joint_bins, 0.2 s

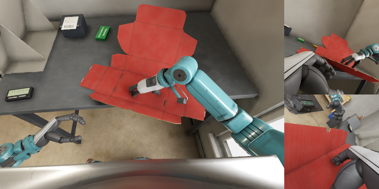R joints 31 20 -41 108 49 -74 -46, 424 -32 864, 25 1 -97, 0 100 2, 96, tips 13 -10 123, 20 103 125, 4 104 125. L joints -31 40 4 104 139 -53 -45, 272 220 879, -7 -96 -26, -97 13 -20, 38, tips 15 -20 124, 21 -73 126, 4 -73 125. Torso joints 329. Base. Camera 125 -3 1368, 51 -2 -86, -4 -100 0

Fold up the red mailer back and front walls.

128 128 128 128 128 128 128 254 129 128 128 129 129 128 128 128 128 152 169 114 136 124 146 171 122 128 130 128 128 126 128 128 126 128 128 128 128 128
